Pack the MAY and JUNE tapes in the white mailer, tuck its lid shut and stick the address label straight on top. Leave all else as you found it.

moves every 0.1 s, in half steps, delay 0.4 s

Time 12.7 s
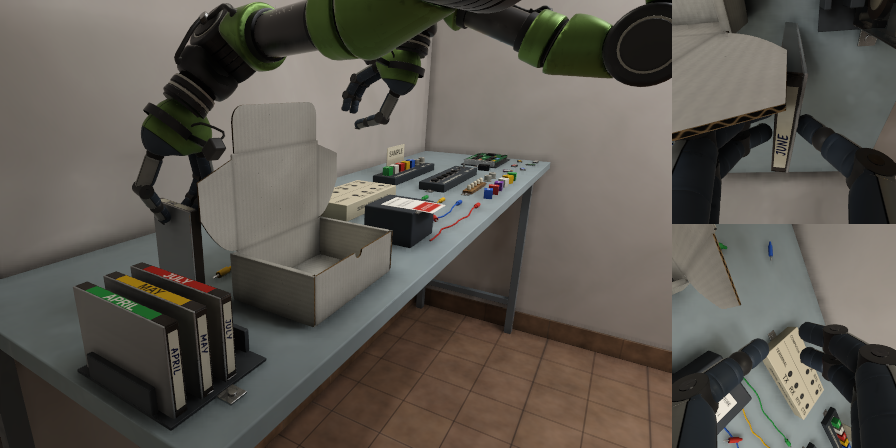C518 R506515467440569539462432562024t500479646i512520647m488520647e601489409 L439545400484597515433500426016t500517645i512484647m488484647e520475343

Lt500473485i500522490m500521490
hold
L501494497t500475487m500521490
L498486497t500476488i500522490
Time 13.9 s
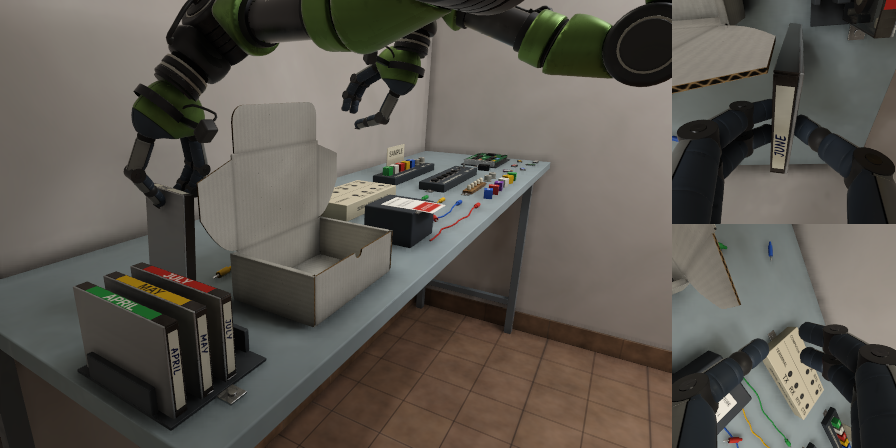C518 R506515467440569539462432562024t500479646i512520647m488520647e601489409 L437538399484597516433501426010t500514644i512487646m488487646e520475342

L561444436498476501500
L580456436500482500500
L589466439500488500500
L601474446502494499500
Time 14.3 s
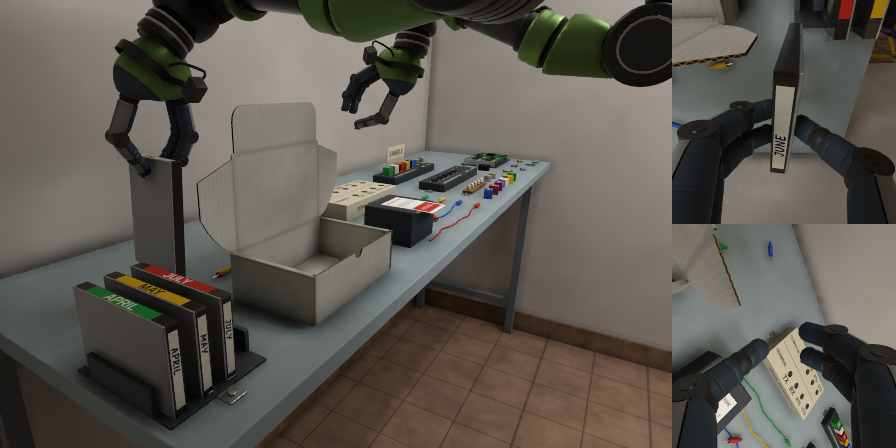C518 R505516467440570539462432562024t500479646i512520647m488520647e601489409 L437526392483597515437501423010t500514644i512487646m488487646e521477339

L605480460
L603488492506498494500
L596496529511500491500
L583504564516500488500
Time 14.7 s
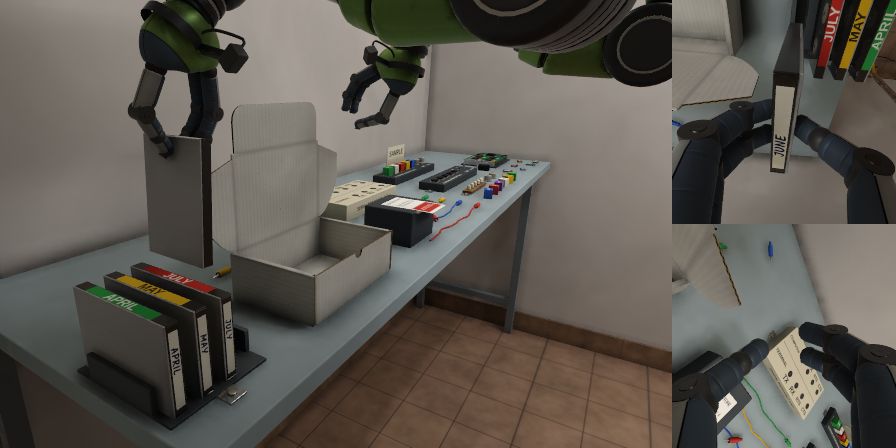C518 R506515467440569539462432562024t500479646i512520647m488520647e601489409 L450519381481597513445500417010t500514644i512487646m488487646e529483331

L569510584518500487500
L560512595518500487500
L557512599518500487500
L556510600520502487500
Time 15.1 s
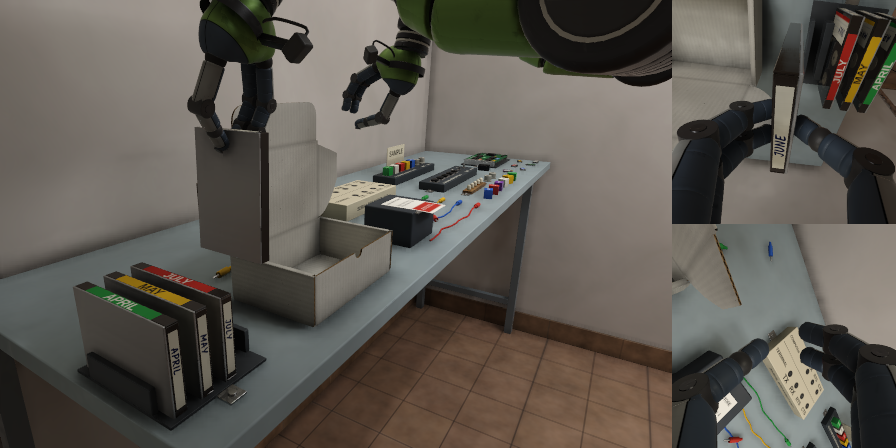C518 R506515467440569540462432562024t500479646i512520647m488520647e601489409 L466517381483597517446505416010t500514644i512487646m488487646e539488324

L556510600520502487500
L555510598520500487500
L555510595519500488500
L549510585517500489500
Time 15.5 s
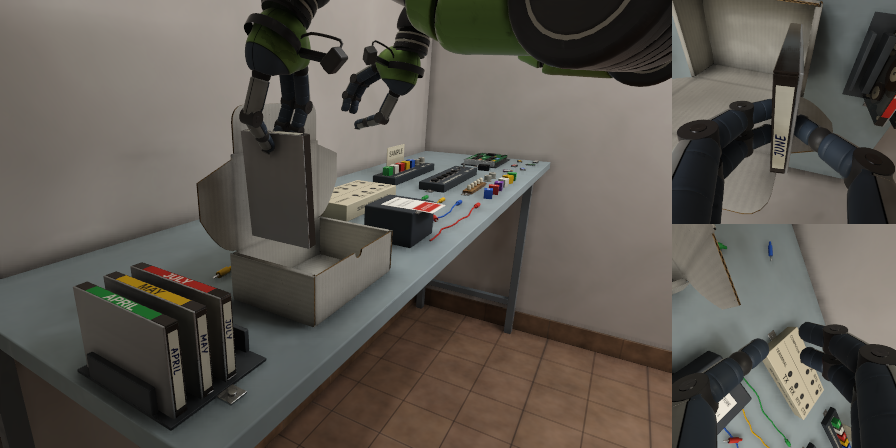C518 R505516467440570539462432562024t500479646i512520647m488520647e601489409 L476520397491596526447517417010t500514644i512487646m488487646e540487328

L540508567514500491500
L526504541510500494500
L513500518
hold
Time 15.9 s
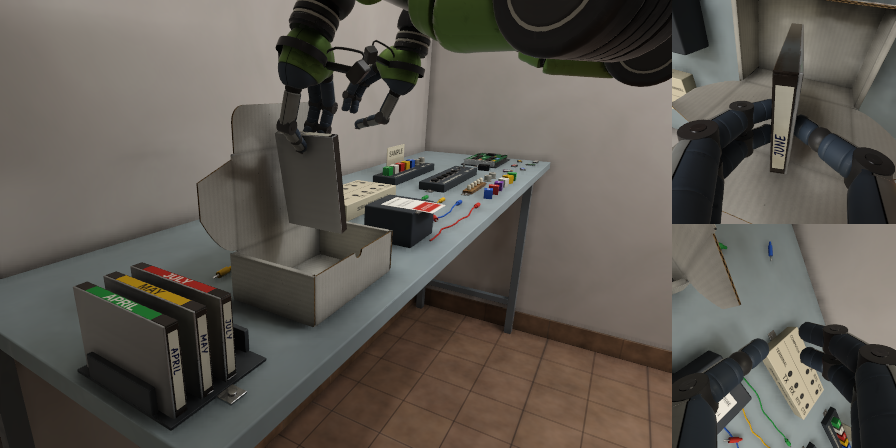C518 R506515467440569539462432562024t500479646i512520647m488520647e601489409 L486522414497593537448530420010t500514644i512487646m488487646e539485334

L502496499
hold
Lt500477489i500522489m500522490
hold
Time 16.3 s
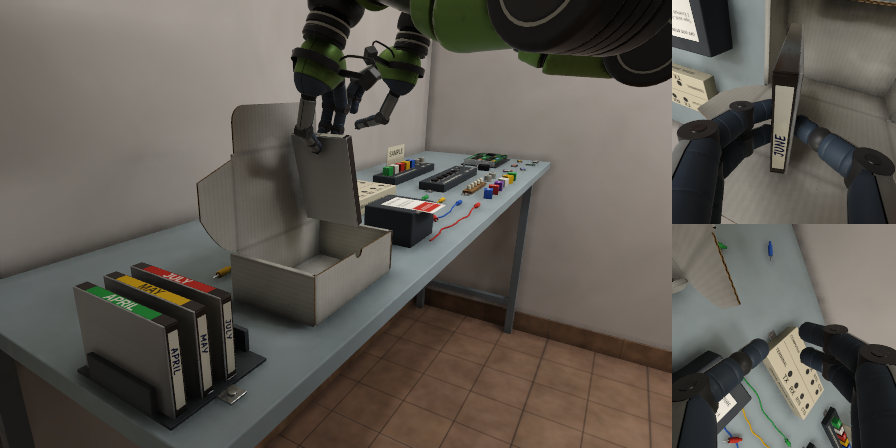C518 R506516467440569539462432562024t500479646i512520647m488520647e601489409 L490523422500591541449536422010t500514644i512487646m488487646e539484338

L501498497
L500498496
hold
hold
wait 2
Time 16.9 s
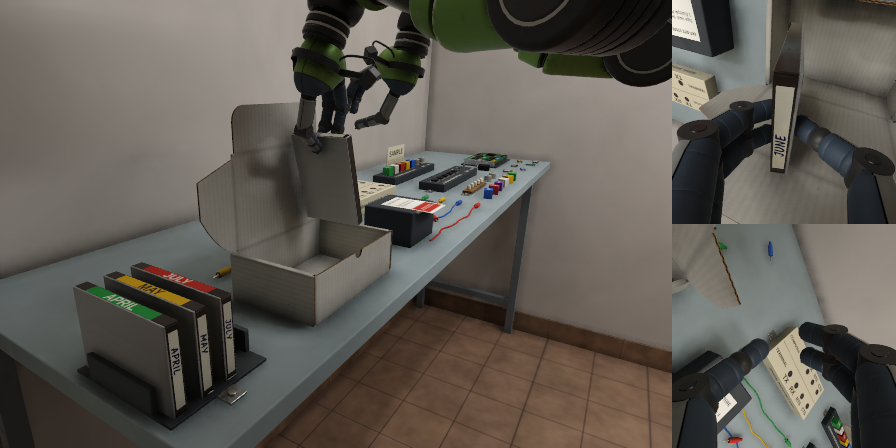C518 R506516467440569539462432562024t500479646i512520647m488520647e601489409 L490523422500591542449536422010t500514644i512487646m488487646e539484338

L502518503503500498500
L504540510505500497500
L504560514507500496500
L502566515508500495500
L502568515510500494500
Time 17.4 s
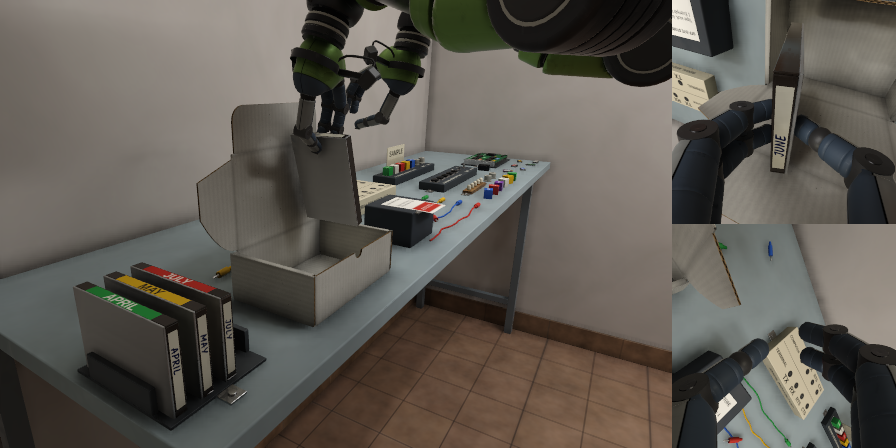C518 R506515467440569539462432562024t500479646i512520647m488520647e601489409 L489523421500591542449536422010t500514644i512487646m488487646e539484338

L503566512510500494500
L503556508508500495500
L501546502510500496500
L499538498510500496500
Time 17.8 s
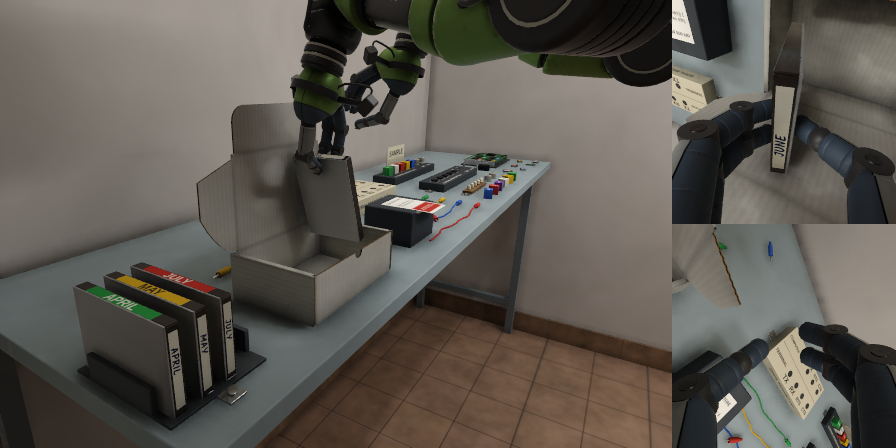C518 R506516467440569539462432562024t500479646i512520647m488520647e601489409 L490533424503589545450540423010t500514644i512487646m488487646e539484337

L498532494510500496500
L493528485514500491500
L487526475519500488500
L481526467525500484500
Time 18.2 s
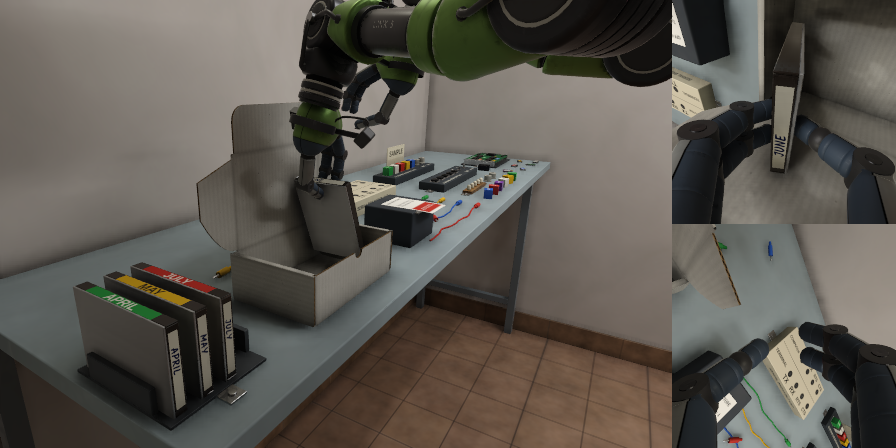C518 R506516467440569539462432562024t500479646i512520647m488520647e601489409 L490543426506587550451546426010t500514644i512487646m488487646e539484337

L478524462529500482500
L478524462529500482500
L481522467525500484500
L488514477517500489500
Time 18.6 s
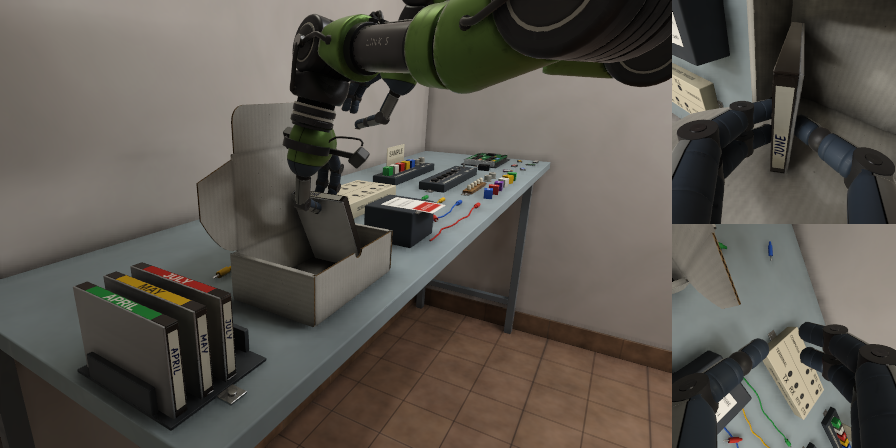C518 R506516467440569539462432562024t500479646i512520647m488520647e601489409 L489548424510582556454554430010t500514644i512487646m488487646e539485334

hold
L500500496
hold
hold
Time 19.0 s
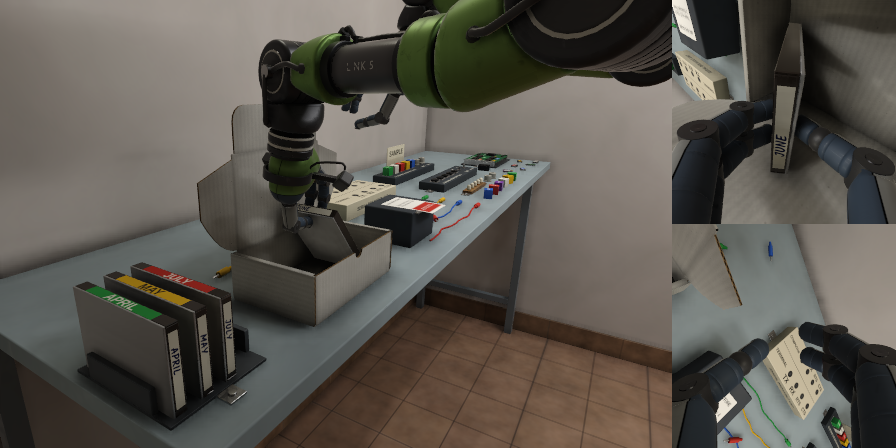C518 R506515467440569539462432562024t500479646i512520647m488520647e601489409 L485552419518571568460569439010t500514644i512487646m488487646e538487327

hold
L502502496497500502500t500483492i500517492m500517492
L502504496493498504500t500494498i500506498m500506498
L501506494490498506500t500501500i500499500m500499500
L501506494486500509500
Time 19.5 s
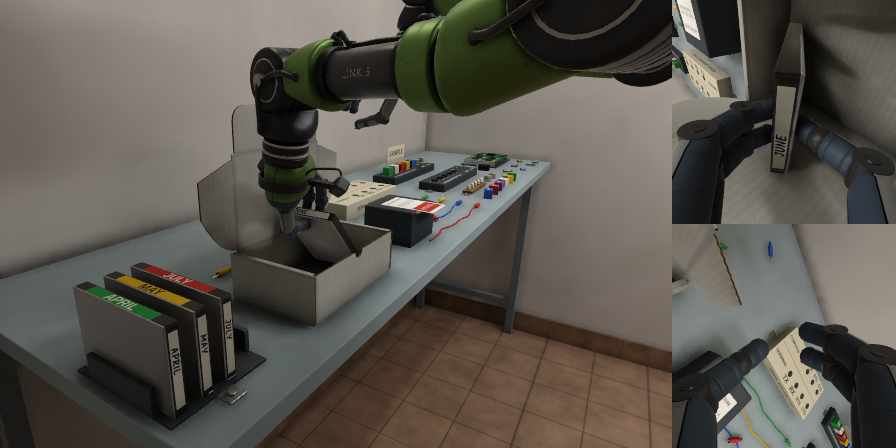C518 R506515467440569539462432562024t500479646i512520647m488520647e601489409 L485552418519569570461571441010t500514644i512487646m488487646e538487326

L498510494483500511500t500501499i500498500m500498500
L498512494481500512500t500499499i500499500
L496516493481500512500t500504500i500494500m500494500
L497516492483500511500t500505500i500493500m500494500
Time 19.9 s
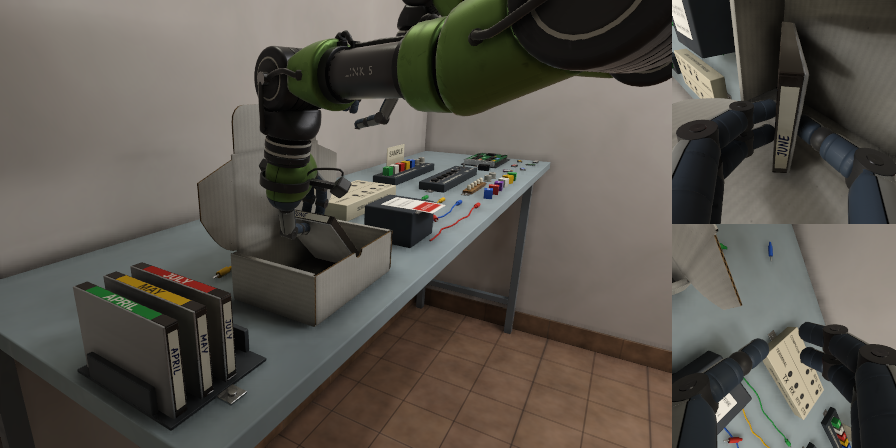C518 R506515467440569539462432562024t500479646i512520647m488520647e601489409 L485553417517572568460567438014t500517645i512486646m488486646e538487326

L496518490485500510500t500516501i500485500m500486501
L497518492485500510500t500509501i500495500m500495500
L497522492485500510500t500516500i500490500m500489500
L498524494485500510500i500496500m500495500
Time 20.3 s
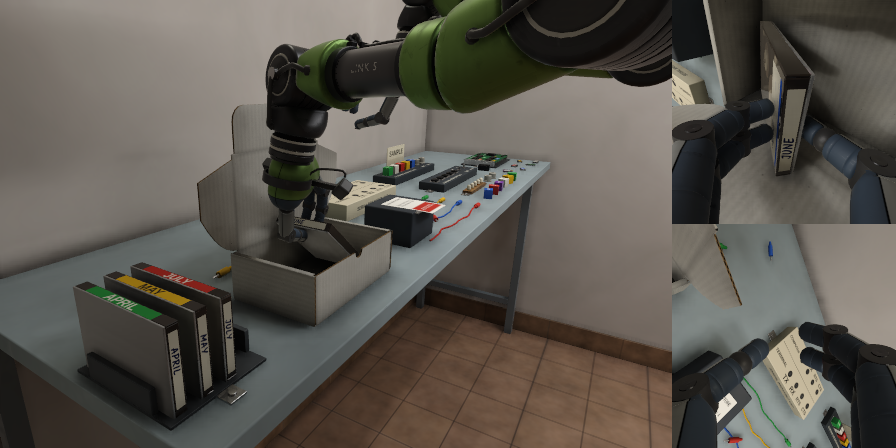C518 R506515467440569539462432562024t500479646i512520647m488520647e601489409 L484556416512579560456558432020t500519644i512482646m488483646e538487328

L498526494485500510500t500516499i500490500m500488500
L500526496486500511500t500510499i500494500m500493500
L500528496486500511500t500511499i500491500m500491500
L500528496485500510500t500508499i500492500m500492500
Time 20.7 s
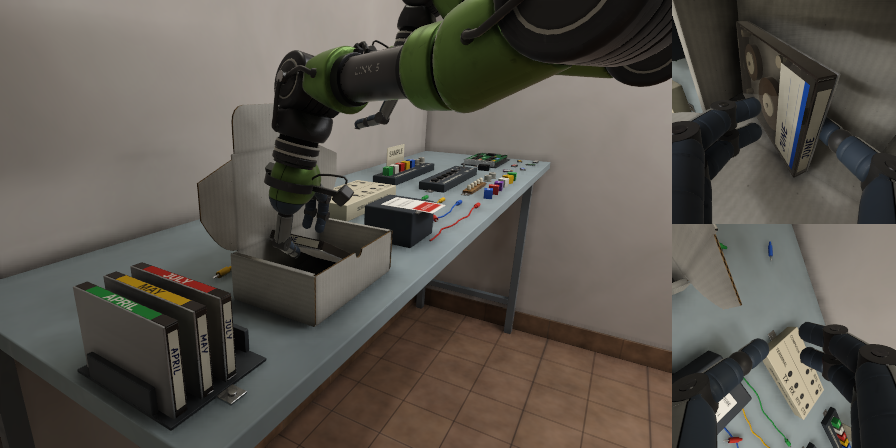C518 R506515467440569539462432562024t500479646i512520647m488520647e601489409 L483560415507585552453549427045t500535645i512472647m488473647e538486330

L501528497486500509500
L501528497488500507500t500500501i500493500m500493500
L502528496492500505500t500495501
L501526497493500504500t500496502i500494500m500494500
